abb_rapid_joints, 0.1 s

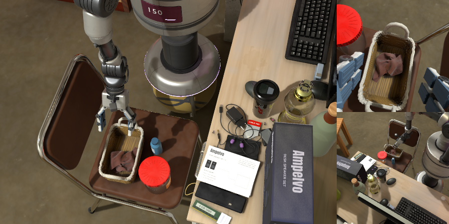R joints 15 82 101 161 34 -1, 531 -90 681, 53 4 -85, 7 -100 -1, 98. Torso joints 128. Camera 1095 390 2167, -40 -19 -90, -27 96 -8
MoveAbsJ [15.4,81.7,100.6,161.2,34.2,-0.5], vmax, fine, tool0;
g_MoveTo 98.4;
Set_torso [128.3];

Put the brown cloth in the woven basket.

MoveAbsJ [15.6,79.9,102.3,160.8,34.1,-0.3], vmax, fine, tool0;
g_MoveTo 108.5;
